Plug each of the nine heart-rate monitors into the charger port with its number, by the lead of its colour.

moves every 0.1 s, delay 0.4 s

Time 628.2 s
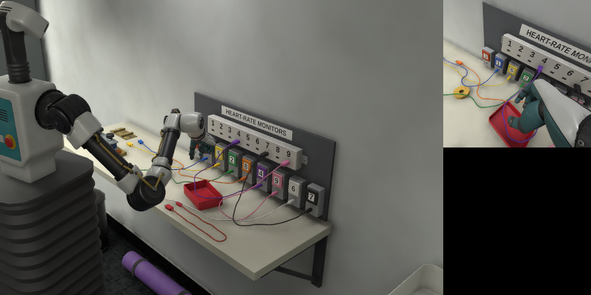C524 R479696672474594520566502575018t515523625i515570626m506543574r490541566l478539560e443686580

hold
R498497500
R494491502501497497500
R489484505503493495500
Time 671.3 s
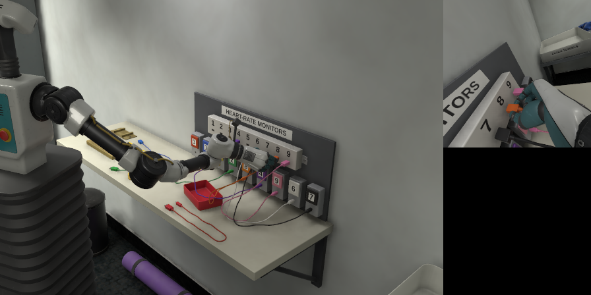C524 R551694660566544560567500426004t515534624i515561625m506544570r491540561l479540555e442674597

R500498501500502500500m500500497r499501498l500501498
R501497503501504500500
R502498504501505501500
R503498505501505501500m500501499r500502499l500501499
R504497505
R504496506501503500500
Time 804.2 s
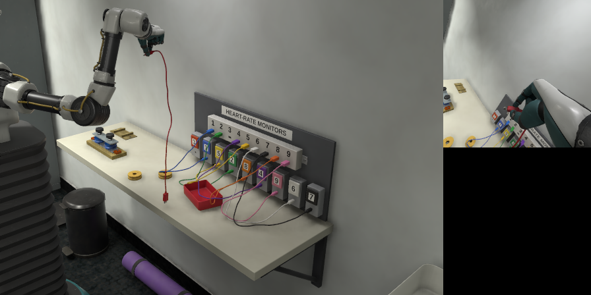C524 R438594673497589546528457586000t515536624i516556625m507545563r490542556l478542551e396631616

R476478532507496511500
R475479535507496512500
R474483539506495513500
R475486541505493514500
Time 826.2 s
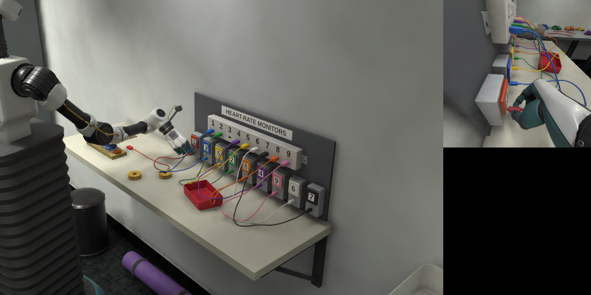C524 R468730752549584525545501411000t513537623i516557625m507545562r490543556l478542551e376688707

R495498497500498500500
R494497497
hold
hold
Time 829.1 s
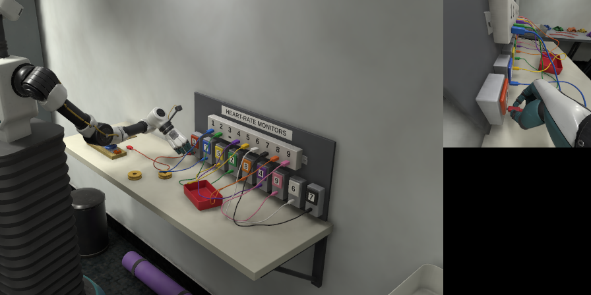C524 R468730752547584526547500412000t515537623i516557625m507545562r490543556l478542551e376689707

R503499504
hold
hold
hold
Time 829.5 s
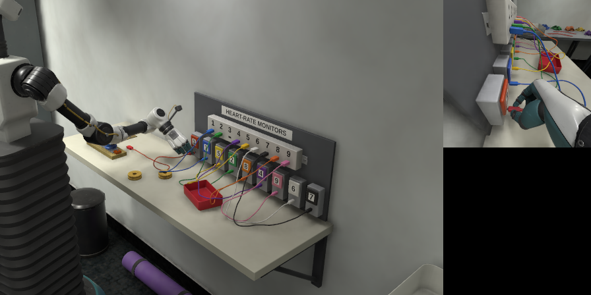C524 R468730752549584525545501411000t514537623i516557625m507545562r490543556l478542551e376688707

R501499501500497500500t508528487
R499499499499495501500
R497500497499495501500
R496499497500497500500
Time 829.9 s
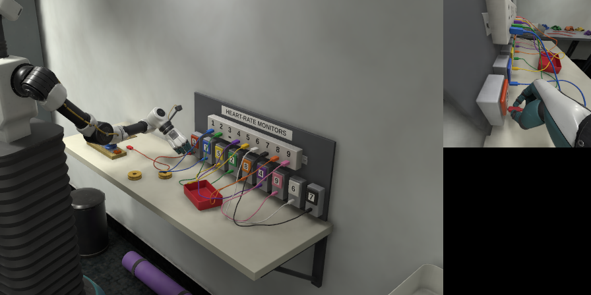C524 R468730752549584525545501411000t514537623i516557625m507545562r490543556l478542551e376688708

R496498496
R496496496
R496496497
Rt501528486
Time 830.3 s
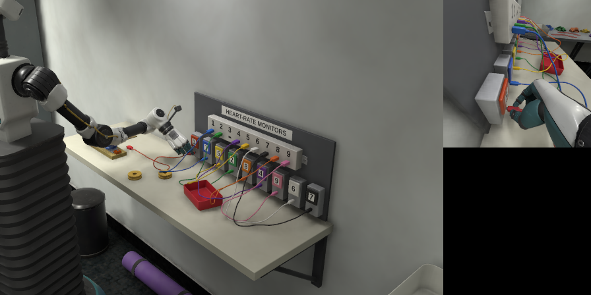C524 R468730752546584527550501413000t517536623i516557625m507545562r490543556l478542551e376690705

hold
Rt499528487i506471485
hold
R499498500t498527487
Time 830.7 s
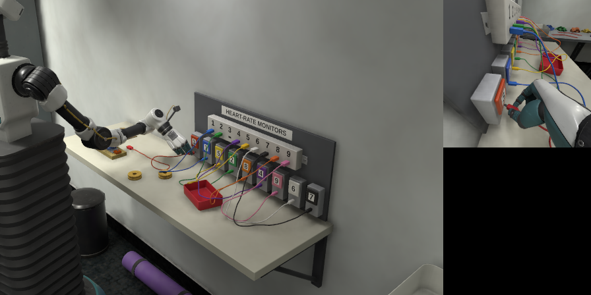C524 R467730751546584528550501413000t521537623i516557625m507545562r490543556l478542551e375691703

R498498500
R496498503
R493498505
R495498505t497527487i506470484
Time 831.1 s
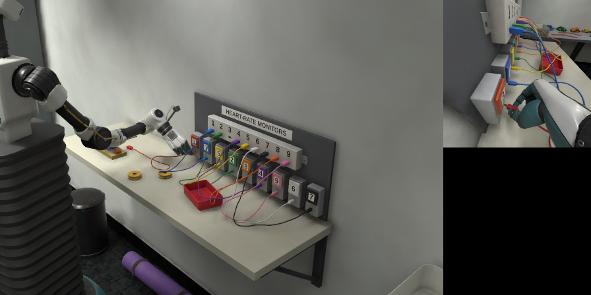C524 R467730751546584527550501413000t521537623i516557625m507545562r490543556l478542551e374692703

R498498503
R500498502
R500499501
R500499501
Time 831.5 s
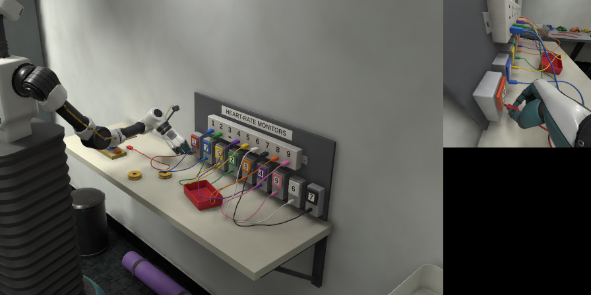C524 R465730752546584527550501413000t520537623i516557625m507545562r490543556l478542551e374691704

R501498502
R501497502500501500500
R501497503500502500500
hold
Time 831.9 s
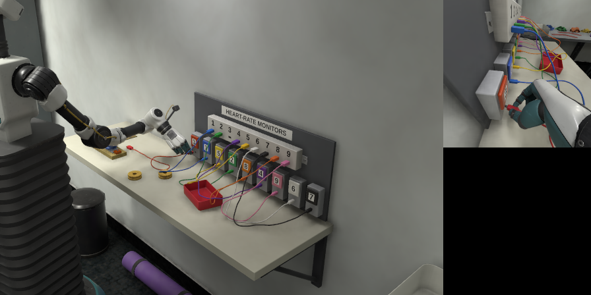C524 R466730753546584527550501413000t518537623i516557625m507545562r490543556l478542551e374691705

hold
hold
R497499498500499500500t499527488
R494499495500497500500
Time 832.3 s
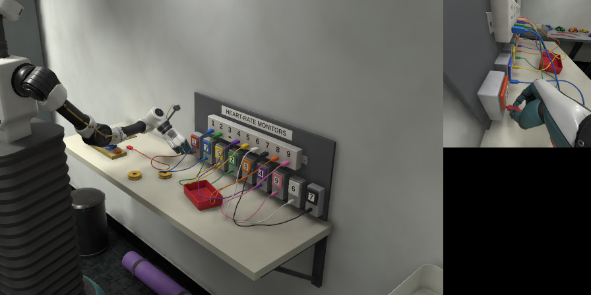C524 R466730753547584526548500412000t517537623i516557625m507545562r490543556l478542551e375690706

R489500490500496500500
R486500487500496499500
R488503488500495499500t504529487
R493505493500493500500
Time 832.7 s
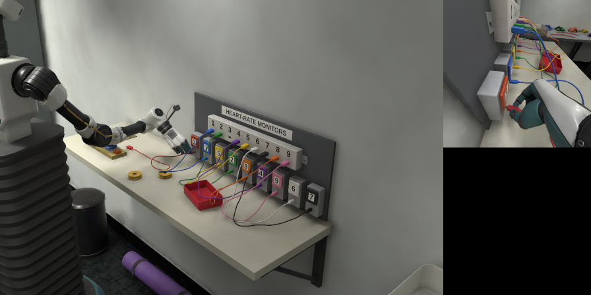C524 R466730753546585527549501413000t516537624i516557625m507545562r490543556l478542551e375690706

R496507496500491500500t508529487
R497507497500491500500
R497507497500491500500t509529487
R497506497500491500500
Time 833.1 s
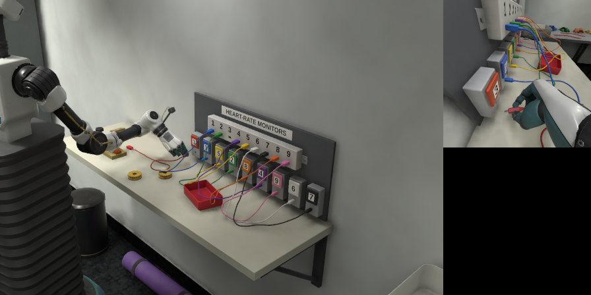C524 R462731749545584530555500416000t510536623i517556625m507545562r490543556l478542551e371695699

R497507496499491500500t510529487i505472485
R497508497500491500500
R497510498500494500500
R498510499
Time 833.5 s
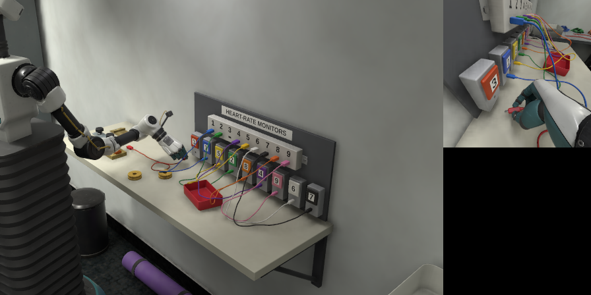C524 R461734748541584534563500423000t510536623i517556625m507545562r490543556l478542551e369698694

R499506500
R499502500
hold
hold
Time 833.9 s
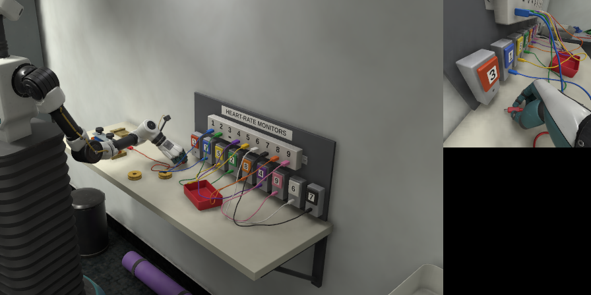C524 R460739747537585538572500431000t513536624i517556625m507545562r490543556l478542551e368700689

Rt504519493i503482492
Rt500503499i500497499
Rt500498500i499502500
Rt500496500i499503500
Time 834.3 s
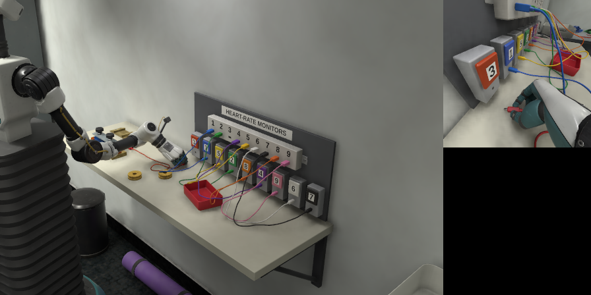C524 R460740747537585538572500430000t514536624i517556625m507545562r490543556l478542551e368700689

Rt500494500i499505500m500500502r500499501l500499501
Ri498506500r500500503l500500503
Rt501497500i498504500m500498507r500499504l500499503
Rt501500500m499499506r500497505l501498506
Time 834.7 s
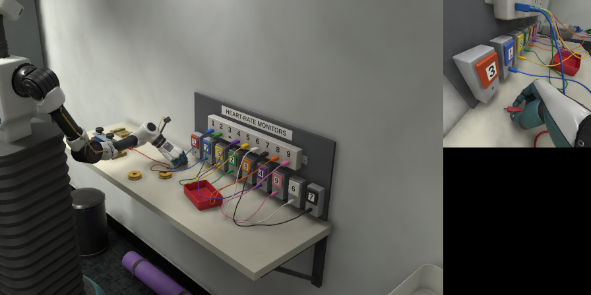C524 R460740747537585538572500430003t514534624i517558625m507545562r490543556l478542551e368700689

Rm499500503r500498506l501499503
Rm500500502l500500503
Rm500500502r500501503l500500502
R499499500r500500502
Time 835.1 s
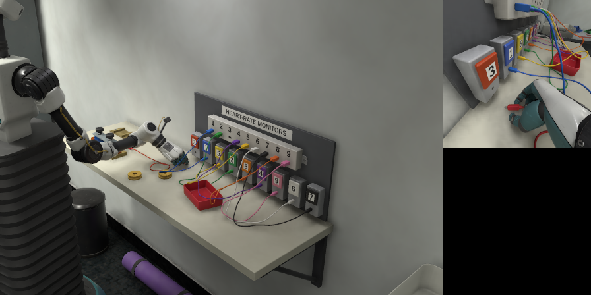C524 R460740747537585538572500430010t514529624i515564625m507544567r490542560l478541554e368700689

R499500500m500500502
Rm500500502l501500501
Rm500500502
Rt500500501m500500502l501499501
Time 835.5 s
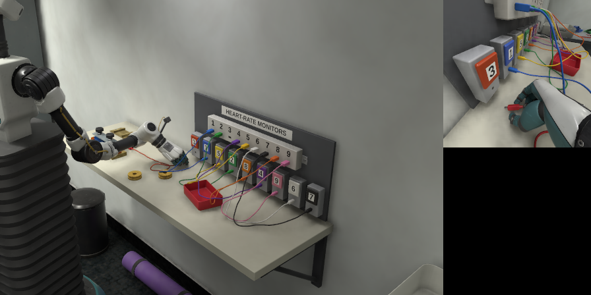C524 R460740747537585538572500430009t515529624i515564625m506543570r490540565l478540558e368700689

Rm500500502
hold
hold
R500499500500496500500
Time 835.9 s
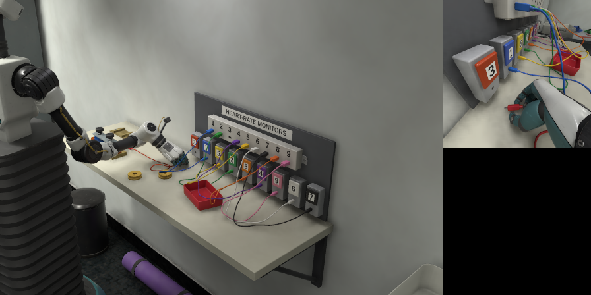C524 R460740747537585538572500430009t515530624i515564625m506543572r490540566l479540559e368700689

R500498499500492500500t499499500
R500497498500490500500t499498500
R500495498500490499500
hold
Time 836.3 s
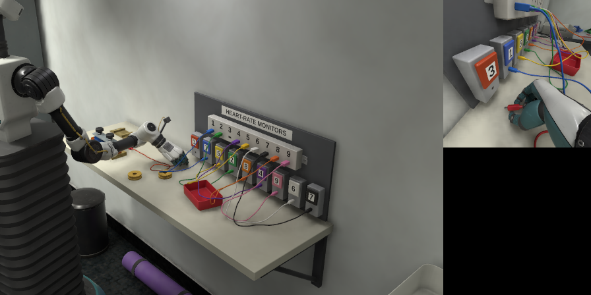C524 R460740747537585539572500431009t516530625i515564625m507543574r490540566l479539560e368700689

Rt500501500
hold
hold
hold
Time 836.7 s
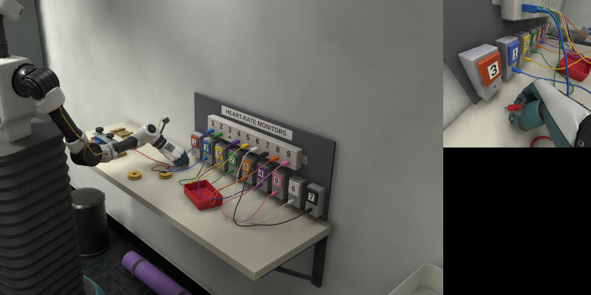C524 R460740747531585543581500441010t515528625i515564625m507543574r490540566l479539560e368701684

R499499500501499499500
R499500499503499498500
R499501499504500497500
R499501499504500497500
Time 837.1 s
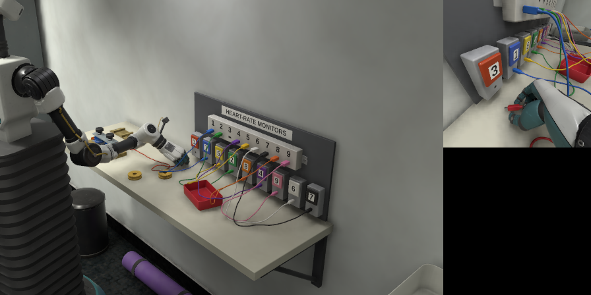C524 R460740747531585543581500441009t515529625i515564625m507543574r490540566l479539560e368701683

R498500500503500497500
R498500499503500498500
hold
hold
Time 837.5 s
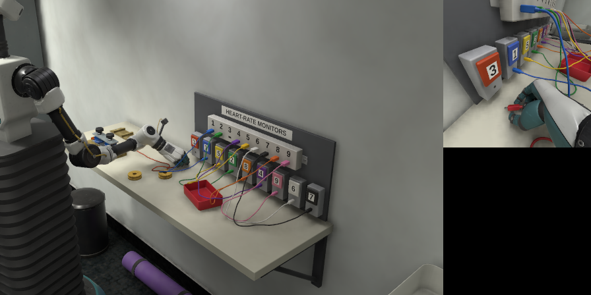C524 R460740747534582547581500442009t515529625i515564625m507543574r490540566l479539560e368702682

Rt499499499
hold
hold
Rt499499500
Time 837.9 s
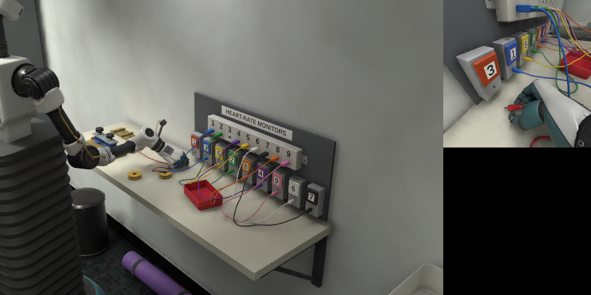C524 R460741747535580549581500442009t516530625i515564625m507543574r490540566l479539560e367702680

hold
R500498500502500498500t500504499i501495499m500500499r500501499l500501499
R500497500504500497500t500503499i501496499m500500497r500500497l500500498
R499497500505500496500i500497499r500500497l500500497
R499496500505500496500t500498501i499504501m500500502r500500501l500500501
Rm500500502
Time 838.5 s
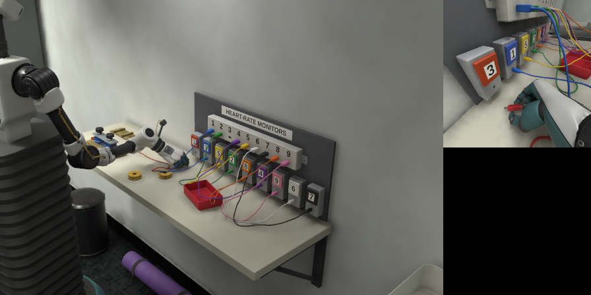C524 R460741747535580549581500442009t516529624i515564625m507543574r490540566l479539560e367702680

Rt499498501i499504501m500500502
Ri500501500
hold
hold
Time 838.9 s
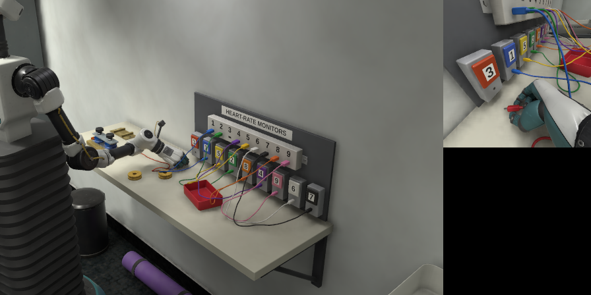C524 R460740747539575554581500442006t515531623i516561625m507543572r490540564l479539558e366703678

hold
Rt500505500i500496500
hold
Rt500505500i500495500
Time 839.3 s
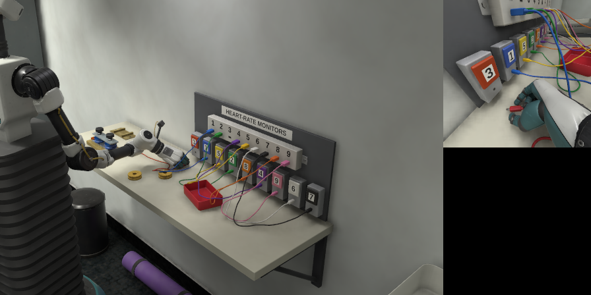C524 R460740747539574554581500442010t515529624i515564625m507543574r490540566l478539560e366703678

Rt500505500i500495500
Ri500495500
Rt501506498i501493498
Rt502520493i503480492m500500498r500500498l500500498
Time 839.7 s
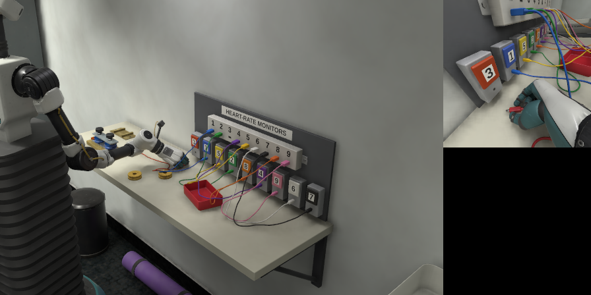C524 R460740747539574554581500442004t515533624i515561625m507543574r490540566l478539560e366703678

Rt504531486i506470485m500500497r500500497l501500497
Rt504533485i506469484m500500497
Rt504529487i506472486m500500497r500500497l501501497
Rt503522491i504479491m500500497r500500497
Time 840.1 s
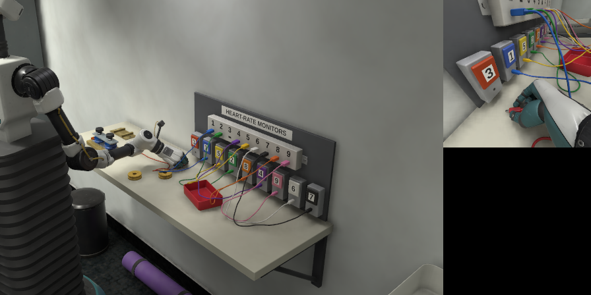C524 R460740747539574554581500442001t515535625i516558626m507543574r490540566l478539560e366703678

Rt501516494i502486494m500500497l500500498
Rt501511497i502491497m500500497r500501497l500500498
Rt501507498i501494498m500500499r500501499l500500499
Ri501493498m500500501r500501501l500500501
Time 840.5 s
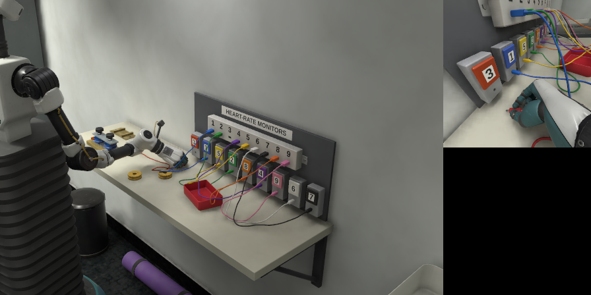C524 R460739747539574554581500442000t515537624i516555625m507543570r490540562l479540556e366703678

Rt501509497i501492497
Rt501511497i502490497
Rt501512496i502489496
hold
Rt501514495i502487495
R500499501499500501500t501515495i502486495
R500500501496500503500t501516494i502485494m500500499r500500499
R500500501494500504500
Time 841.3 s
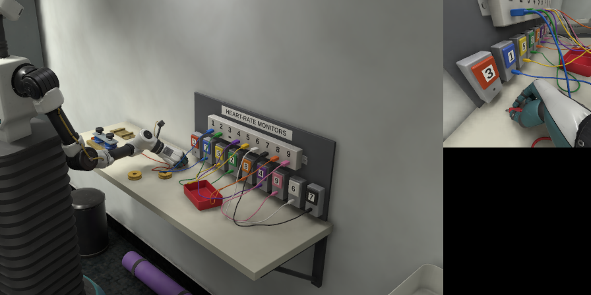C524 R460740747539574554581500442000t515536625i517557626m507544569r490541561l478540555e366703678

R500501502492500505500
R500501502492500505500
R500501501493500506500
R499502501495500505500
hold
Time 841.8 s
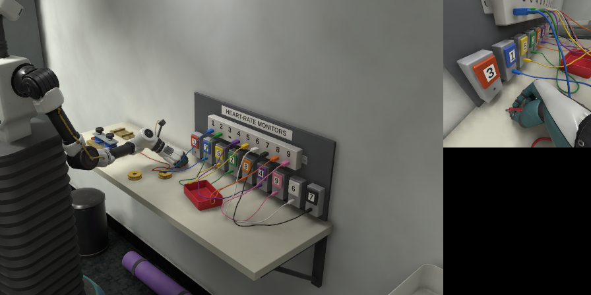C524 R460740747537577551581500442000t515536624i517556625m507544568r490541561l478540555e367702679

Ri502485494l500500499
Rt502517494i502484493
Rt502518494i503483493m500500499r500500499
Ri503483493
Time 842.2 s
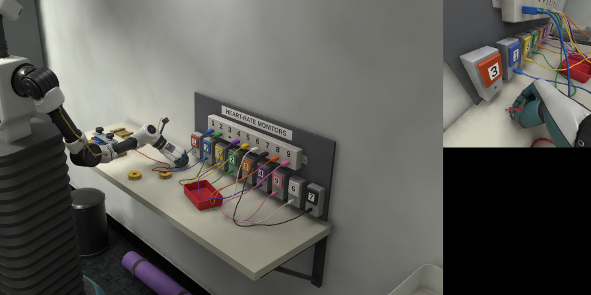C524 R461740747532584544581500442000t515536624i517556625m507544568r490541560l478540555e369701683

Rm500501498r500501498l501501499
Rt500515495i499485494m500501498l501501498
Rt500509497i499491497m500501498r500501498
Rt500507498i499493498l500500499
hold
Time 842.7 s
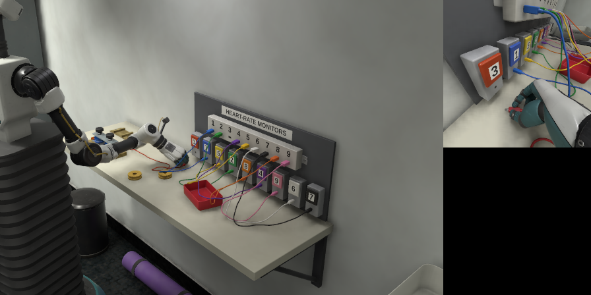C524 R460740747531584544581500442000t516536624i519556625m507544567r490541560l478540554e369701683

Rt501507498
Rt501506499i501493498m500499501r499500501
Rt501505499i501494498l500500501
Rm500499502r500499502
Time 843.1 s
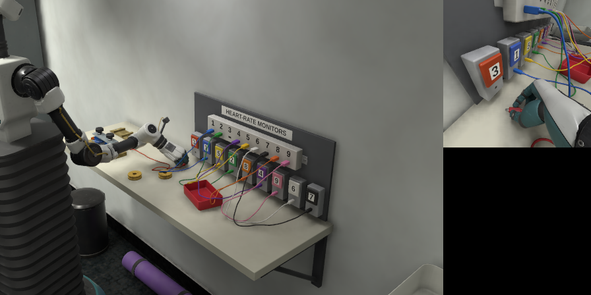C524 R461740747531584544581500442000t515536624i516557626m507545565r490542558l479541552e369701684

Rt500503499i500497499m500500501r500500501
Rt500500499i499500500m500501499r500500499l500500499
Rt500498500i500502500
Rt500498500i500502500
R499502500
hold
R499500500
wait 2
